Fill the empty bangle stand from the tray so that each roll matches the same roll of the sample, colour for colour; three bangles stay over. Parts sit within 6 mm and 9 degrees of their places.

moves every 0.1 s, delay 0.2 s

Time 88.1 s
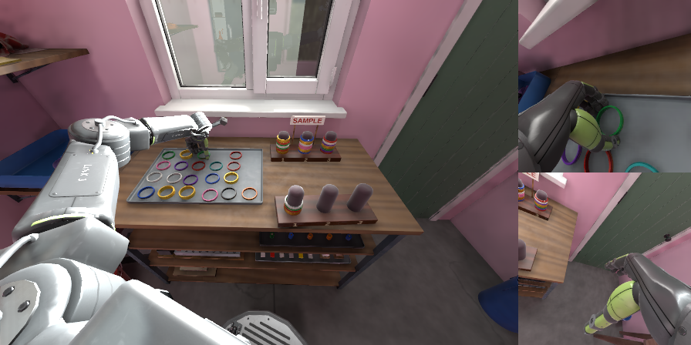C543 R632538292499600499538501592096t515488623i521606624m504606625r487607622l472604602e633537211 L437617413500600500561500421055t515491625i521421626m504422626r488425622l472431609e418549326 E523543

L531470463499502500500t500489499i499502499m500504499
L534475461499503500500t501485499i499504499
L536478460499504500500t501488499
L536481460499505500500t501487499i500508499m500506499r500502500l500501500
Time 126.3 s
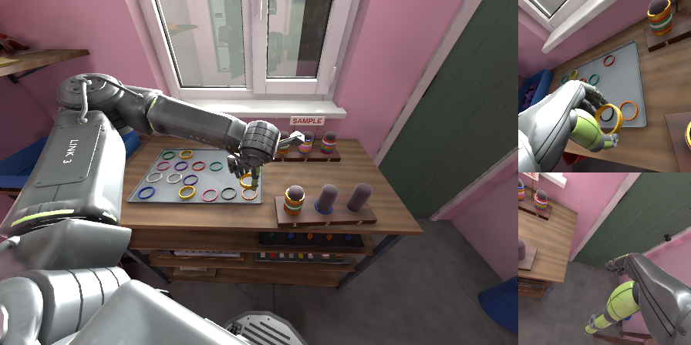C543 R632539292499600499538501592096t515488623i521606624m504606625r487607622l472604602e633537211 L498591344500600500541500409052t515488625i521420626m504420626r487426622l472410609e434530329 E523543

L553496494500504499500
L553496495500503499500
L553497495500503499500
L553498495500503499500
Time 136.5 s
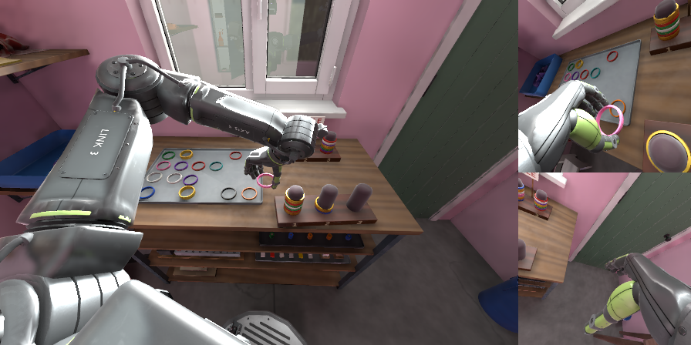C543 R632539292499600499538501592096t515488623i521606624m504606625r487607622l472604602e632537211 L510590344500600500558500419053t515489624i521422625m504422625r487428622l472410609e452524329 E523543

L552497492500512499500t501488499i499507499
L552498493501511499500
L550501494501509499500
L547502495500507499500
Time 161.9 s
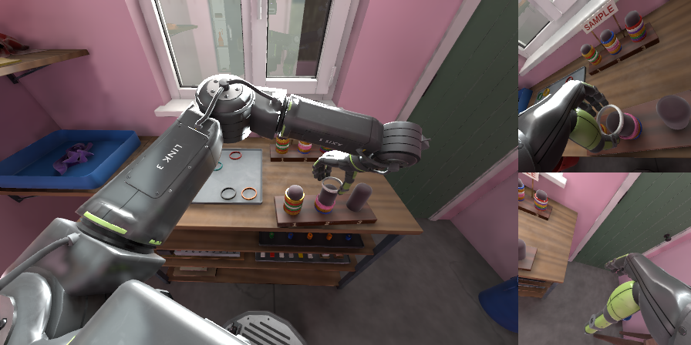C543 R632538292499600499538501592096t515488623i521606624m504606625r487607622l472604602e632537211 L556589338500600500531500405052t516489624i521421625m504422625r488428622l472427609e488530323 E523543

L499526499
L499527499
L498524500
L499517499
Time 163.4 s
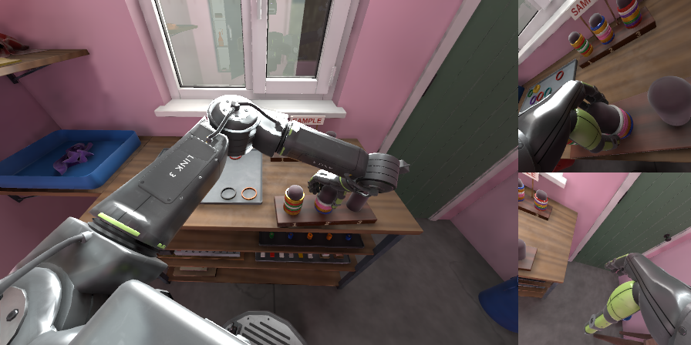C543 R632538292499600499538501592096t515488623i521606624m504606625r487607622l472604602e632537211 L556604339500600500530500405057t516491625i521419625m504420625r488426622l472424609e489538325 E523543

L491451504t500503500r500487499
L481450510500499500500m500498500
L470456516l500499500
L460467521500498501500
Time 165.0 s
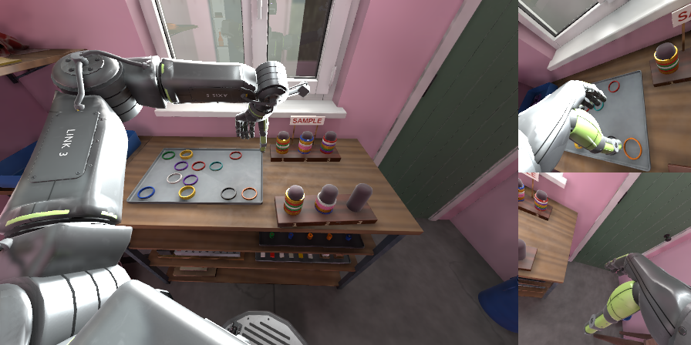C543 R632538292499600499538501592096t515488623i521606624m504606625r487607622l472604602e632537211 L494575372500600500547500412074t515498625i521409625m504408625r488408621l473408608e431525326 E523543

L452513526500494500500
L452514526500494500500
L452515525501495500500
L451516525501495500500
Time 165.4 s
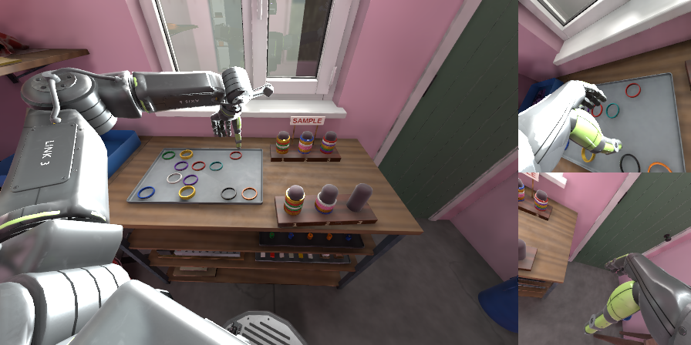C543 R632538292499600499538501592096t515488623i521606624m504606625r487607622l472604602e633537211 L473581384500600500554500416074t515498625i521409625m504408625r488408621l473408608e419531323 E523543

L452518525500495500500
L453519525500495500500
L455521524501495501500
L455522523501495501500
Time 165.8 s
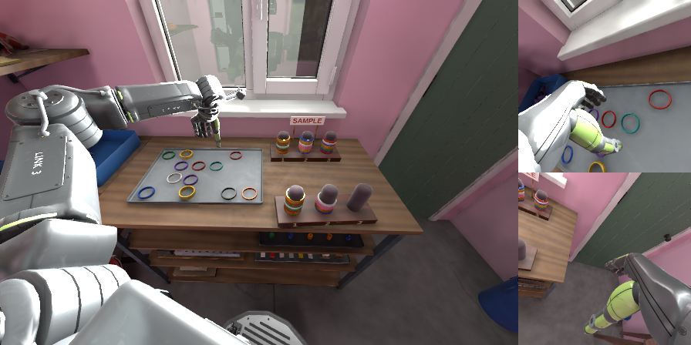C543 R632538292499600499538501592096t515488623i521606624m504606625r487607622l472604602e633537211 L453588395500600499560499420074t515498625i521409625m504408625r488408621l473408608e412537321 E523543

L455524523501495500500
L457526523501496500500
L458529522501496500500
L461531521501497500500
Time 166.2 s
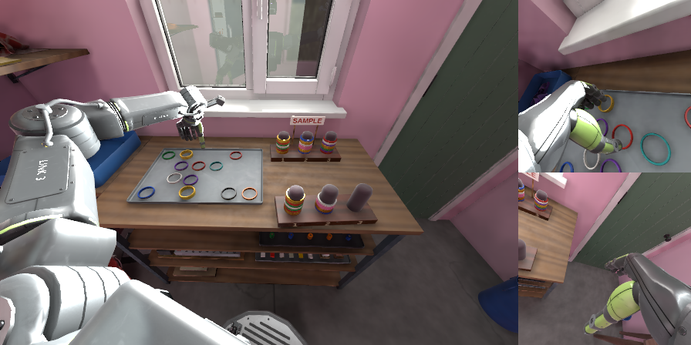C543 R632538292499600499538501592096t515488623i521606624m504606625r487607622l472604602e633537211 L434599405500600500566500424074t515498625i521409625m504408625r488408621l473408608e410542321 E523543

L465531519501497500500
L475524514
L485516508
L494507503
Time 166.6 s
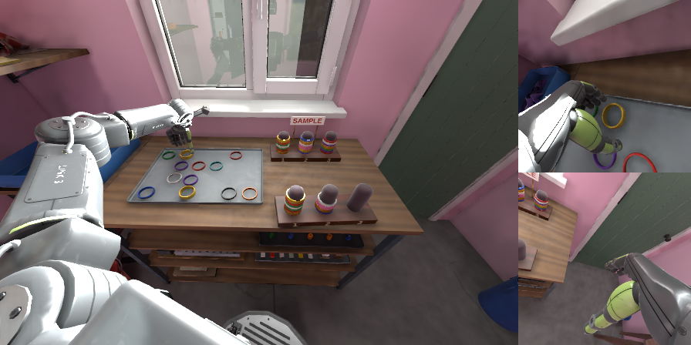C543 R632538292500600499538501592096t515488623i521606624m504606625r487607622l472604602e633537211 L419611413500600499569500427074t515498625i521409625m504408625r488408621l473408608e412548323 E523543

L499501500
hold
hold
hold
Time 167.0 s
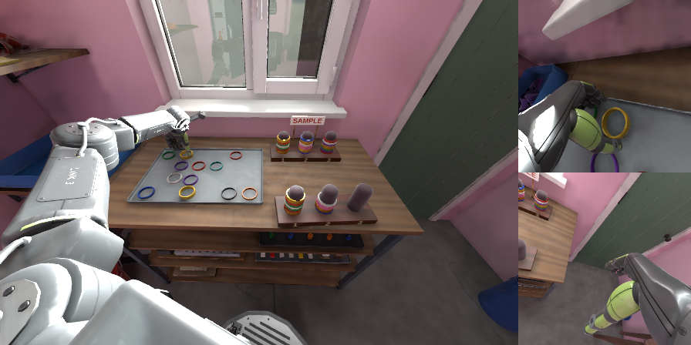C543 R632538292500600499538501592096t515488623i521606624m504606625r487607622l472604602e633537211 L414615415500600500569500427074t515498625i521409625m504408625r488408621l473408608e414551324 E523543

hold
L502499499
hold
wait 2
L501506499t500496500i500505500m500505500r500505500l500505501
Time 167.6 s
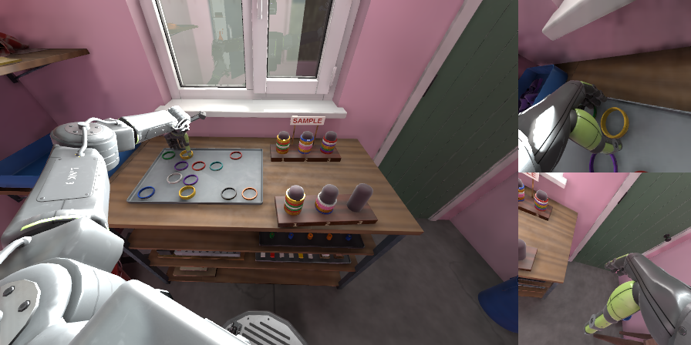C543 R632538292499600499538501592096t515488623i521606624m504606625r487607622l472604602e633537211 L415616415500600500569500427074t515498625i521409625m504408625r488408621l473408608e414550324 E523543

L502512498e505502504
L501513498i500505500m500505500r500505500l499505501
L500510499t499496500i500505500m500505500r500505500l499500499
L499506499i500505500m500505500r500505500l499498499
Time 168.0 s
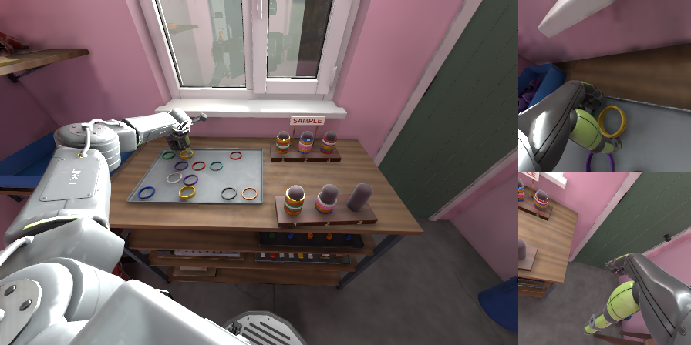C543 R632538292500600499538501592096t515488623i521606624m504606625r487607622l472604602e633537211 L416619415500600500569500427067t516495625i521413625m504413625r488413621l474415610e415551325 E523543

L500501499t500496500i500505500m500505500r500505500l499497498
Lt500496500i500505500m500505500r500505500l499497498
Lt500496500i500505500m500505500r500505500l499496498
L500500499t500496500i500505500m500505500r500505500l499492498
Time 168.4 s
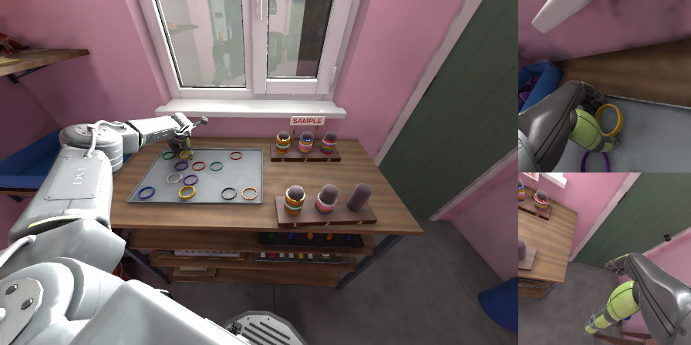C543 R632538292499600499538501592096t515488623i521606624m504606625r487607622l472604602e633537211 L415621415500600500569501427059t515492625i521419625m504417625r488418621l473418611e415552325 E523543

L501497498t500501500i501500500m500505500r500505500
L504489496t500501500i500499500m500505500r500505500
L508479492t500496500i500502500m501500500r500503500
L520472482t501489500i499504500
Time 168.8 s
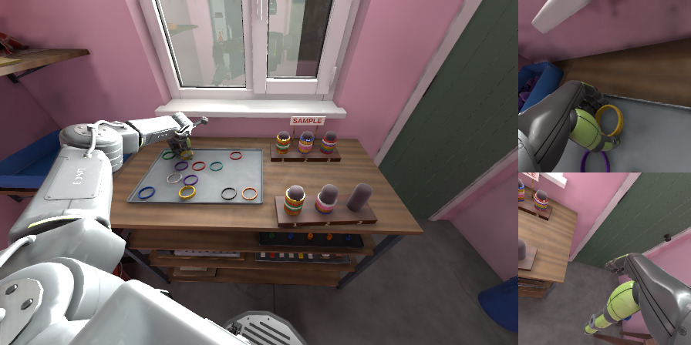C543 R632539292499600499538501592096t515488623i521606624m504606625r487607622l472604602e633537211 L416621415500600500569500427055t515491625i521421625m504421625r488423621l473412610e415552325 E523543

L532469474t501485499i500507499m500500499
L539471469t501488499m500503499
L541476468499502500500t500489499i500508499m500505499r500501500
L544480467499503500500m500506499
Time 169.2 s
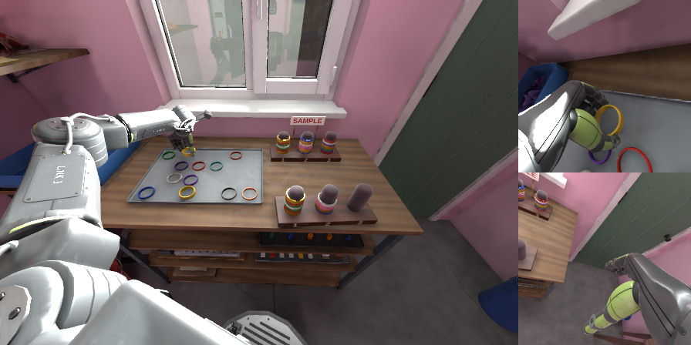C543 R632538292500600499538501592096t515488623i521606624m504606625r487607622l472604602e633537211 L424611408500600501569501427054t515489625i521421626m504420626r488426621l472410609e410546321 E523543

L544482467499504500500t500489499
L545484467499505500500
L546485467499505499500e509489504
L547487468499505499500e513488506
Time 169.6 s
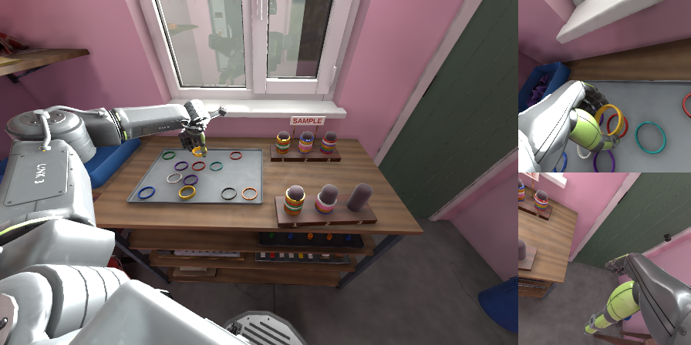C543 R632538292499600499538501592096t515488623i521606624m504606625r487607622l472604602e633537211 L444601393499600501565501424053t515489625i521421625m504421625r488427621l472410609e408541319 E523543

L547488469499506500500e516489508
L548488469499507500500
L548489469499507500500
L548491470499506500500
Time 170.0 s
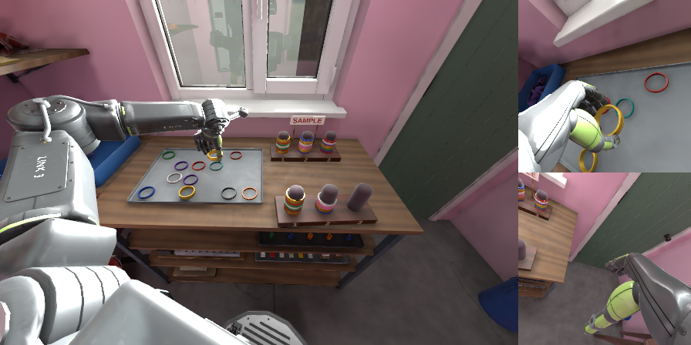C543 R632538292499600499538501592096t515488623i521606624m504606625r487607622l472604602e633537211 L465596380500600501559501419053t515489624i521421625m504421625r488427621l472410609e415536322 E523543

L549491470499506500500
L549492471500507500500
L548493473500507499500e536489509
L549494473499507499500
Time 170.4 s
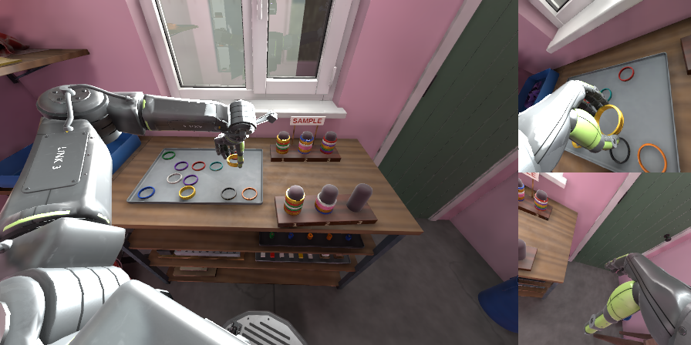C543 R632539292499600499538501592096t515488623i521606624m504606625r487607622l472604602e632537211 L486592368499600500551501414053t515489624i521421625m504421625r488427621l472410609e427533328 E523543

L549494474500506500500
L550495475500506500500
L550495475499506499500
L550496476499506499500
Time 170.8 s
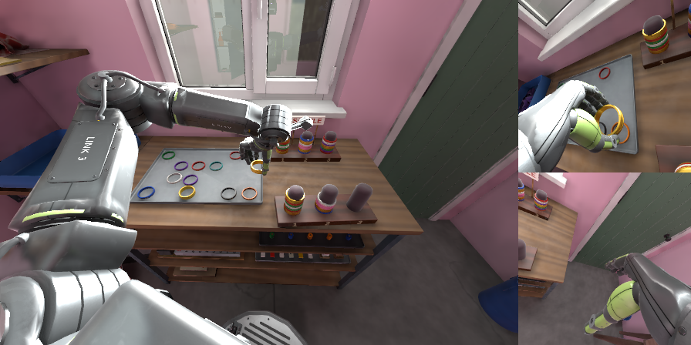C543 R632538292499600499538501592096t515488623i521606624m504606625r487607622l472604602e632537211 L508590357499600501542501409053t515489624i521421625m504421625r488427621l472410609e446529331 E523543

L551497477500505500500
L552498479500504500500
L552498480500504499500
L551499482501503499500
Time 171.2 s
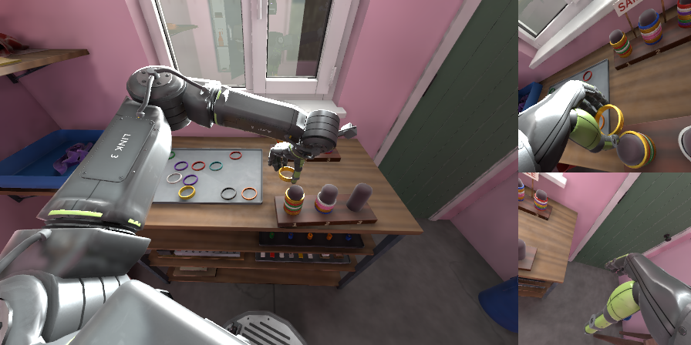C543 R632538292499600499538501592096t515488623i521606624m504606625r487607622l472604602e632537211 L530589347499600500535500406053t515489624i521421625m504421625r488427621l472410609e467528330 E523543

L548500483501502499500
L537500487
L524499492500501499500
L511499497
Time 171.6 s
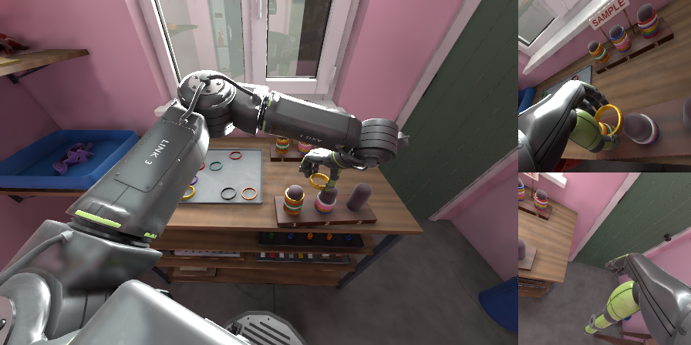C543 R632538292499600499538501592096t515488623i521606624m504606625r487607622l472604602e632537211 L549589340499600500532500405053t515489624i521421625m504421625r488427621l472410609e482530326 E523543

Lt502488499m500504499
hold
hold
hold
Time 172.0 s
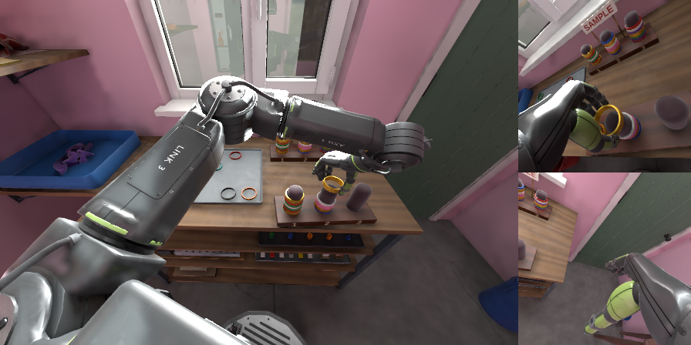C543 R632538292499600499538501592096t515488623i521606624m504606625r487607622l472604602e632537211 L556589338500600500531500405053t515489624i521421625m504421625r488427621l472410609e488530323 E523543

hold
L498499499
L497499499
hold
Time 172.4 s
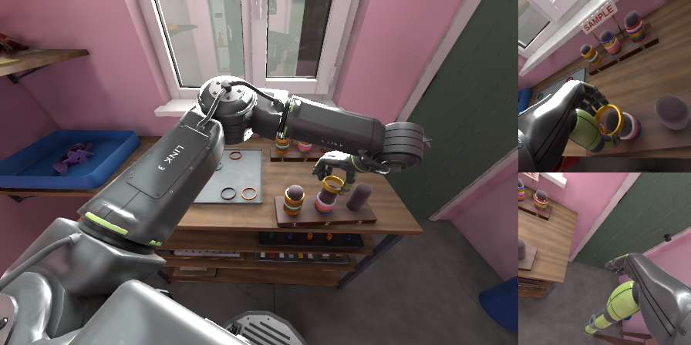C543 R632538292499600499538501592096t515488623i521606624m504606625r487607622l472604602e632537211 L556589338500600500531500405053t516489625i521421625m504422625r488427621l472410609e488530323 E523543

L498498500
Lt500488499
hold
L499503500
L498510501
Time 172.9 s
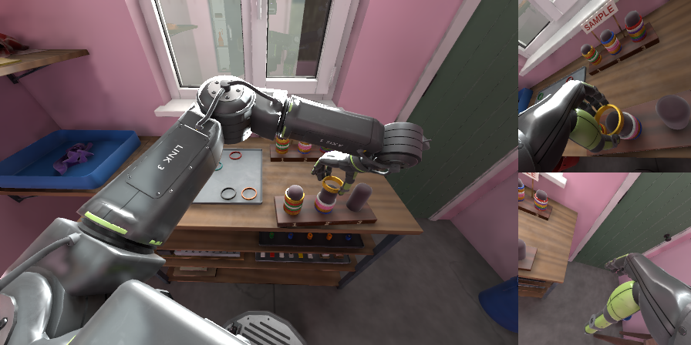C543 R632538292499600499538501592096t515488623i521606624m504606625r487607622l472604602e632537211 L556589338500600500531500405053t516489625i521421625m504422625r488427621l472410609e488530323 E523543

L498519502
L498528501
L499528499
L499521499
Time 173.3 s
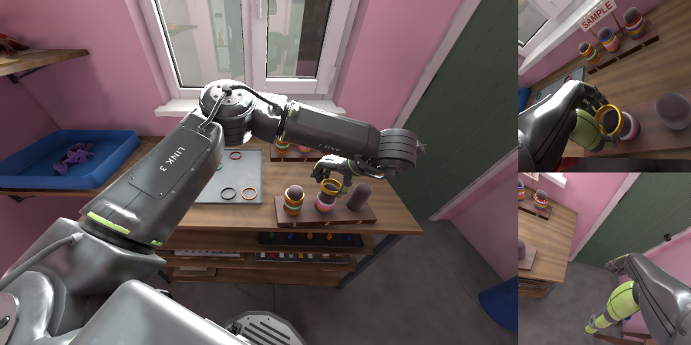C543 R632538292499600499538501592096t515488623i521606624m504606625r487607622l472604602e632537211 L556594339500600500531500405053t515489624i521421625m504421625r488427621l472410609e488533324 E523543

L498511499
Le501506501
L499500499
hold
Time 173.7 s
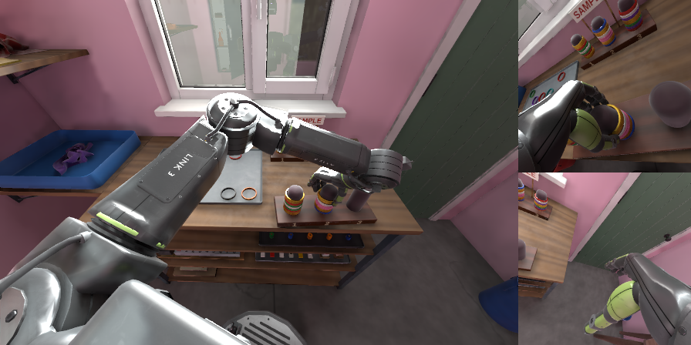C543 R632538292499600499538501592096t515488623i521606624m504606625r487607622l472604602e632537211 L556603339500600500531500405053t515489624i521421625m504422625r488427621l472410609e489538325 E523543

hold
Lt500494500i500504500m500502500
L499499500t500501500i500501500m500500501
L498498500t500502500i500498500m500498500r500498500l500498499
L498496500t500504500i500496500m500496500r500495500l500496498
L499488499t500509500i500488500m500488500r500483500l500492497
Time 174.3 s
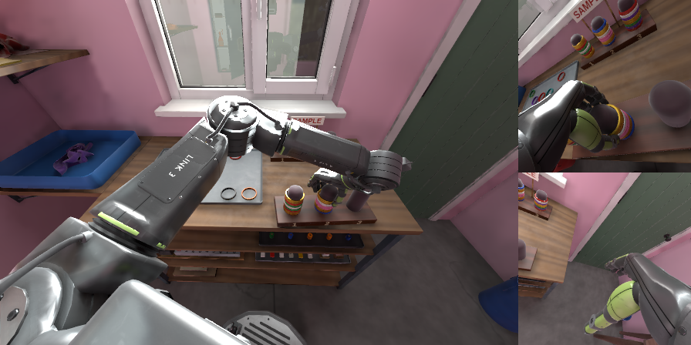C543 R632539292499600499538501592096t515488623i521606624m504606625r487607622l472604602e632537211 L556603339500600500531500405054t515490625i521421625m504421625r488427621l472410609e489539325 E523543

L498478499i500489500m500489500l500493497
L493463501t500504500r500487500l499496499
L486453502l500501501
L474454503500502500500
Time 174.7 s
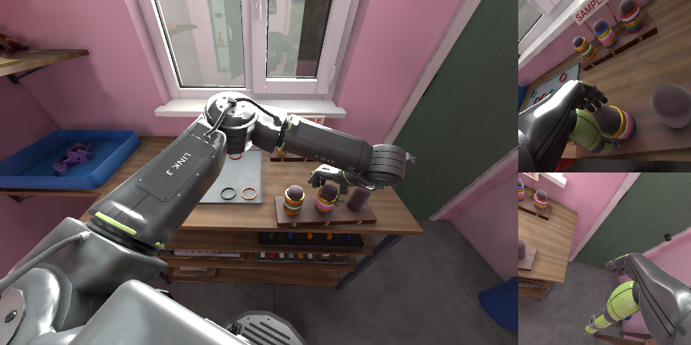C543 R632539292499600499538501592096t515488623i521606624m504606625r487607622l472604602e632537211 L555597339500600500531500405074t515499625i522410625m504410626r488412622l473405607e487534325 E523543

L462462503500504500500
L452471505500505500500e451477507
L447479506499507500500e446477503
L445486506499508501500
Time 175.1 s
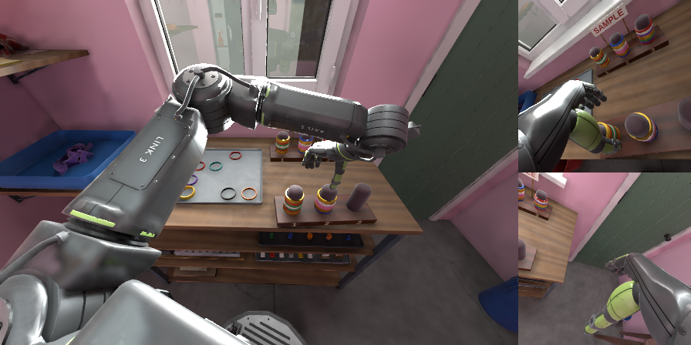C543 R632539292499600499538501592096t515488623i521606624m504606625r487607622l472604602e632537211 L543579340501600501527500404074t515498625i522408625m504409625r488409622l473408608e471523327 E523543

L445491505500509501500
L444495506500510500500
L444498506499510500500
L444501506499510500500
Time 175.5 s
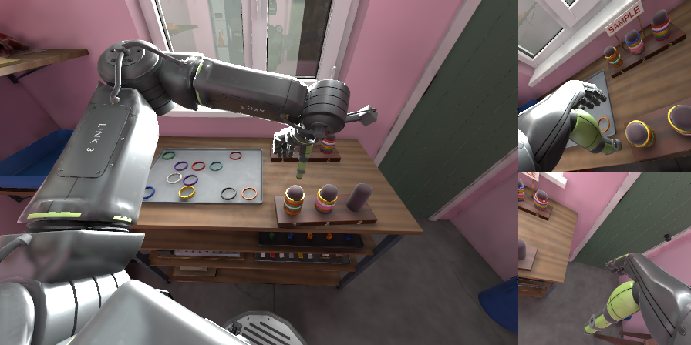C543 R632539292499600499538501592096t515488623i521606624m504606625r487607622l472604602e632537211 L520574343500600501515501401074t515498625i522408625m504409625r488409622l473409608e444520327 E523543

L444503506500511500500
L444505505500512500500
L444506505500512500500
L445508506500512500500
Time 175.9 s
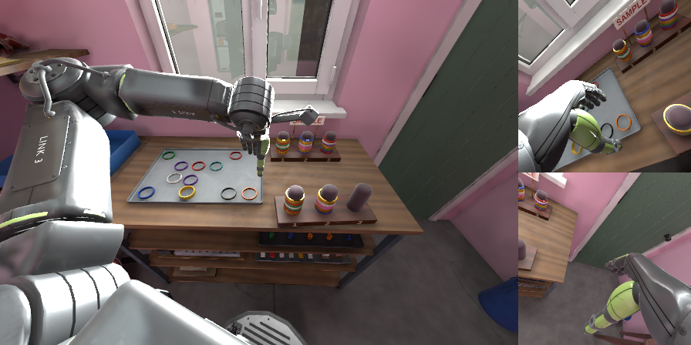C543 R632538292499600499538501592096t515488623i521606624m504606625r487607622l472604602e632537211 L496575345500600500498500400074t515498625i522408625m504409625r488409622l473409608e415529320 E523543

L445510506500512500500
L445511506500513500500
L445512506500513500500
L446513505500512500500
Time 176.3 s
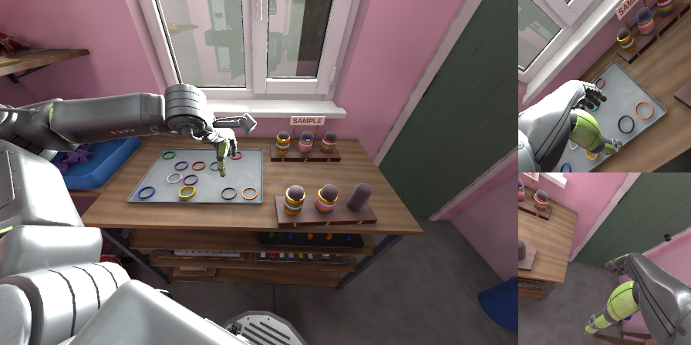C543 R632538292499600499538501592096t515488623i521606624m504606625r487607622l472604602e633537211 L473579348500600500480500402074t515498625i522408625m504409625r488408622l473409608e391543303 E523543

L446514505500512500500
L447516506500512500500
L448517506500512500500e486524459
L450518506501511501500e491519466
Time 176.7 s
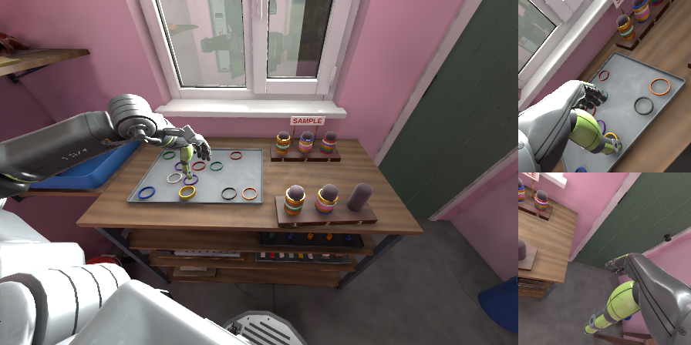C543 R632538292499600499538501592096t515488623i521606624m504606625r487607622l472604602e633537211 L450585351501600500463500407074t515498625i522408625m504409625r488408622l473409608e379556282 E523543

L463514505501508501500e494508476
L483507502e497498489
Le500499499
hold
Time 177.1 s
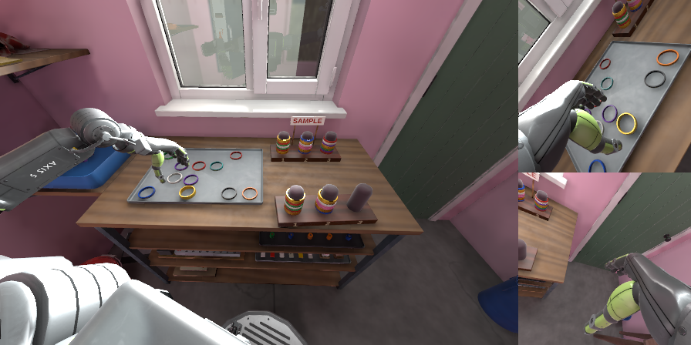C543 R632538292500600499538501592096t515488623i521606624m504606625r487607622l472604602e633537211 L432592353500600500451500413074t515498625i522408625m504409625r488408622l473409608e377560272 E523543

hold
L495500500500495500500t500496500i499505500m500505500r500505500l499504501
L488501501500489500500
L479505502500485500500t500496500i500505500r500505500
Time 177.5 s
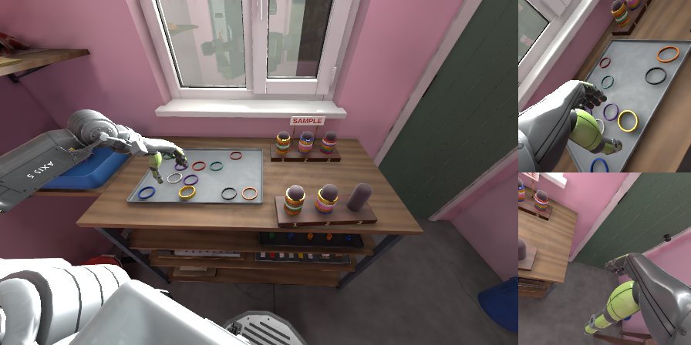C543 R632538292500600499538501592096t515488623i521606624m504606625r487607622l472604602e633537211 L432592353500600500451500413074t515498625i522409625m504409625r488409622l473409608e376560272 E523543

L472509503500482500500t500496500i500503500m500502500
L468514504500480500500
L467518504500480500500
L467521504500480500500t500497500i500503500m500502500e499504488
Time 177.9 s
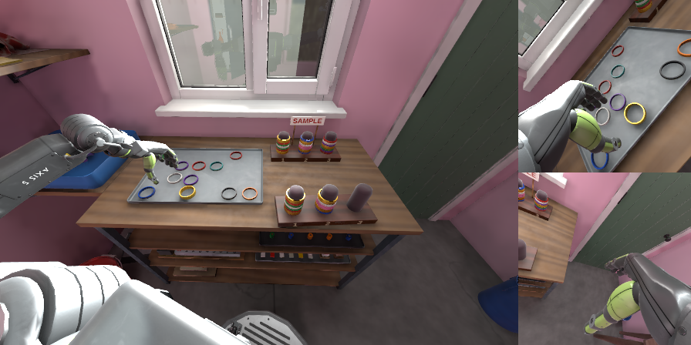C543 R632538292500600499538501592096t515488623i521606624m504606625r487607622l472604602e633537211 L423594354500600500469500405065t515494625i521414625m504414625r488414622l473416611e376561268 E523543

L468523504500480501500t499500500i501500500m500501500e500505492
L470523504500481501500i500499500
L471524504500480500500t500501500
L474523503500480500500
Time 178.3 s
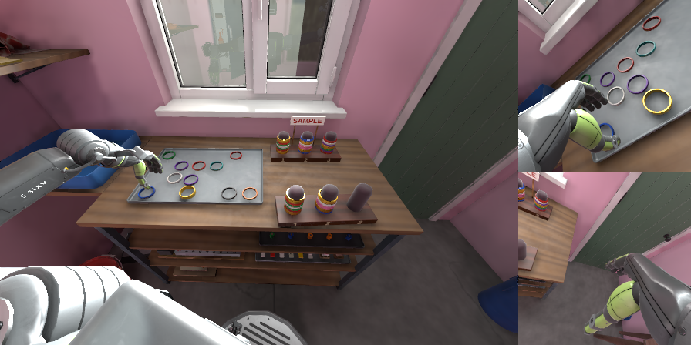C543 R632538292500600499538501592096t515488623i521606624m504606625r487607622l472604602e633537211 L409603355500600500499500400060t515491625i521416625m504415625r488414622l473416611e376563263 E523543

L479519502500481501500
L486513501500483501500e501502505
L492508501500487500500
L497504501500493500500
